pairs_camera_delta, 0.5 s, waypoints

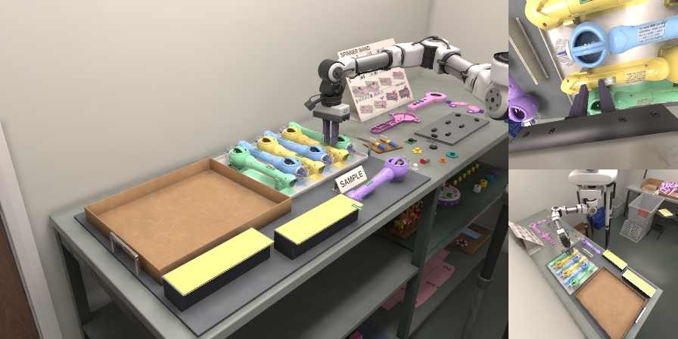R 249 -98 1433, 6 91 41, -69 -26 68, 20. Base. Camera 663, 0 -89 -46

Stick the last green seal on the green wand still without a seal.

position x=+11 y=+25 z=-108 rotation rx=+10.4 ry=-4.3 rz=+8.8 grip=+16 | base forward=+0 left=+0 turn_left=+0.0
